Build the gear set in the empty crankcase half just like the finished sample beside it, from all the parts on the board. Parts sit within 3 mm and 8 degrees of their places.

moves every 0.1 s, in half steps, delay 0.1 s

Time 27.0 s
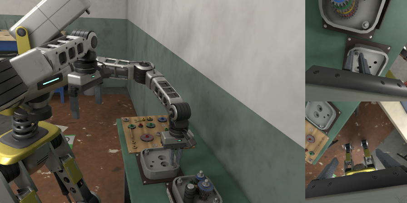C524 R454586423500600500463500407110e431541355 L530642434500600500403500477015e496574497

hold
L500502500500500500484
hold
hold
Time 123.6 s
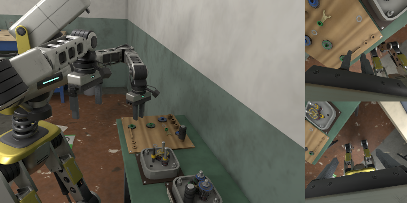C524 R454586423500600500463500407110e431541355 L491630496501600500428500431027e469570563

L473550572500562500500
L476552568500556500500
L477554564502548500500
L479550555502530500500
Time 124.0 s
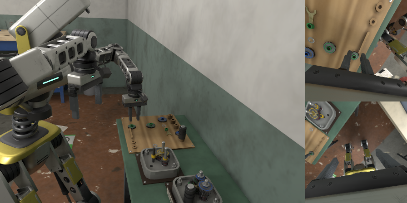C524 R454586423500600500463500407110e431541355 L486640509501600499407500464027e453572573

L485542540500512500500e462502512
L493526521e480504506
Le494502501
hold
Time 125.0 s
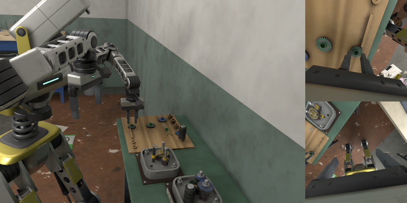C524 R454586423500600500463500407110e431541355 L483649518500600500403500477027e445572576

L500520498
L500514500
hold
hold
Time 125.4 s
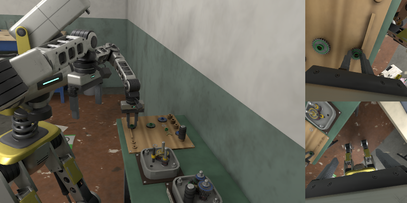C524 R454586423500600500463500407110e431541355 L483653518500600500403500477027e447572575

L500500500500500500473
hold
hold
hold
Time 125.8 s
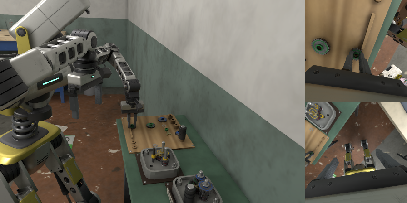C524 R454586423500600500463500407110e431541355 L483653518500600500403500477017e447572575

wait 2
L500482500
L501462496
L507438487
L514422476
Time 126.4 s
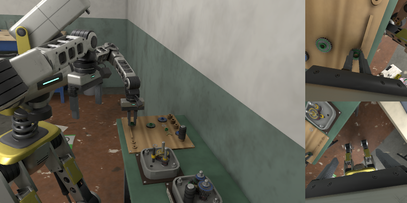C524 R454586423500600500463500407110e431541355 L483647517500600500403500477017e446572576

L525416454
L537420430
Re502500500 L547434412e607488447
L552450401e613480430
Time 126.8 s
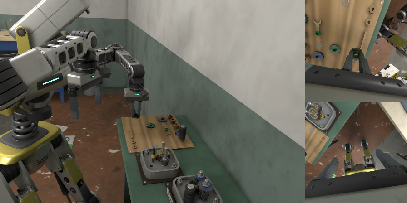C524 R454586423500600500463500407110e431541355 L489630506500600500403500477017e454572572

L557466396e607476418
L555480394
L558488392
L558494390
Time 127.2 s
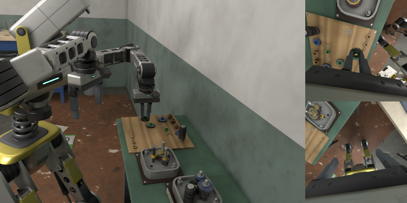C524 R454586423500600500463500407110e432542355 L501624484500600500403500477017e477568555

L558500390
L558506392
L554510400
L547512410
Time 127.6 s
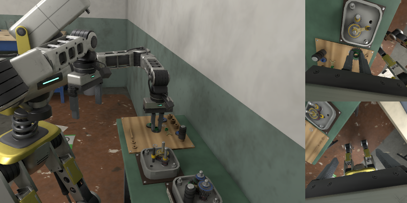C524 R454586423500600500463500407110e432541355 L512624464500600500403500477017e491567533

L536514432
L524514456
L513510480
L505504495
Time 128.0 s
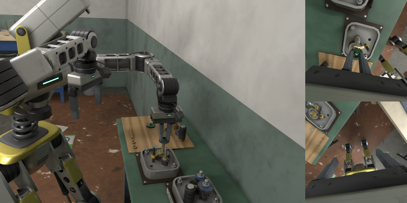C524 R454586423500600500463500407110e432541355 L520626448500600500403500477017e496568517

hold
hold
L503502486
L506504473
L505504470
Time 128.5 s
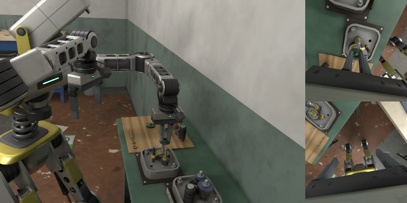C524 R454586423500600500463500407110e432542355 L520627447500600500403500477017e496569515

L503506476
L503506486
L504508493e499494494
L501510496e501500494
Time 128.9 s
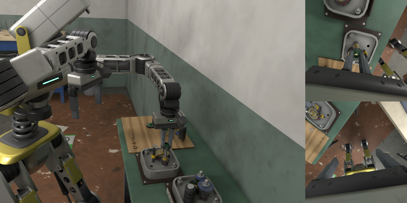C524 R454586423500600500463500407110e432542355 L521628442500600500403500477017e497569510

L500512500e501504496
hold
L500504500
hold
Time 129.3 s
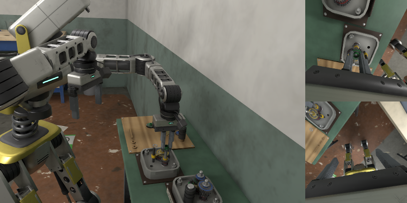C524 R454586423500600500463500407110e432541355 L522630442500600500403500477017e497570509

hold
L500510500
L500522500
L500536500
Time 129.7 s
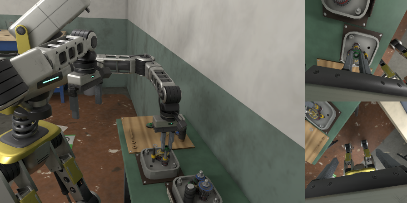C524 R454586423500600500463500407110e432541355 L522632441500600500403500477017e497570509

L500540500
L500536500
L500526500
L500514500
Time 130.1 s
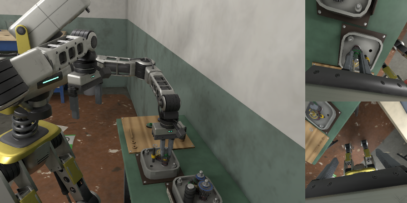C524 R454586423500600500463500407110e432541355 L522639441500600500403500477017e497574509

hold
hold
L500500500500500500511
hold
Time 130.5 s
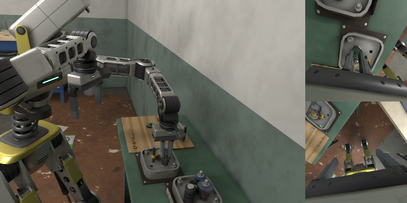C524 R454586423500600500463500407110e432541355 L522640441500600500403500477018e497574508

hold
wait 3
L500478500
L499454504
L496434526
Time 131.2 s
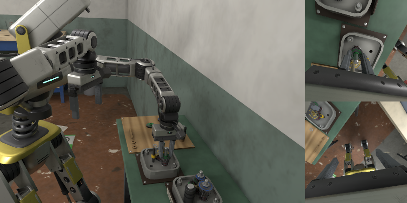C524 R454586423500600500463500407110e432541355 L522639441500600500403500477028e497574508

L491430555
L486440587
L481456610
L478478622
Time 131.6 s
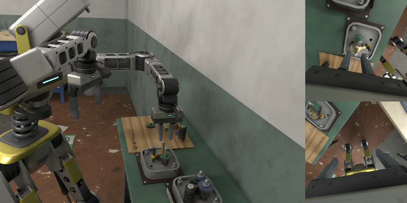C524 R454586422500600500463500407110e432541355 L520625452501600500403501477028e495567520

L477494624
L477510626
L479520625
L478532622
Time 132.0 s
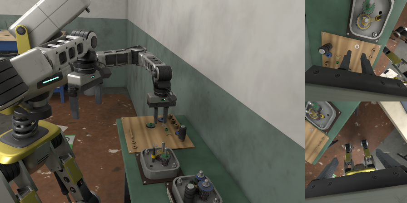C524 R454586423500600500463500407110e432541355 L516623475501600499403501477028e485567545

L478540620
L479552616
L481560609
L484566597
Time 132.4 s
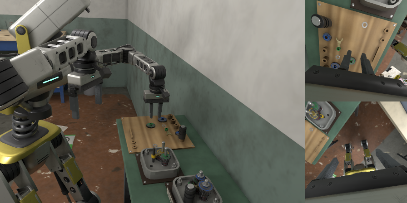C524 R454586423500600500463500407110e432541355 L511631504501600500403501477028e469571563

L487568583
L490560559
L494546536
L498524516
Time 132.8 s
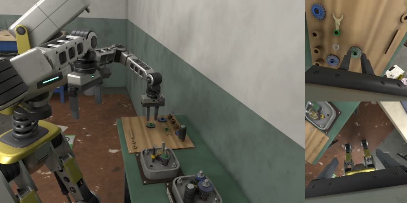C524 R454586423500600500463500407110e432541355 L508645522500600500403500477028e457572571

L499508506
hold
hold
hold
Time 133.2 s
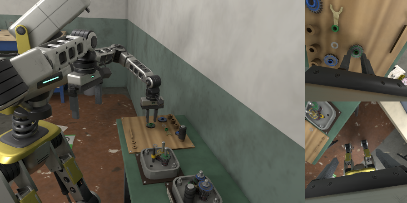C524 R454586423500600500463500407110e432541355 L507648524500600500403500477028e456572571

hold
hold
L500500498
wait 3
L500508500
L502518500
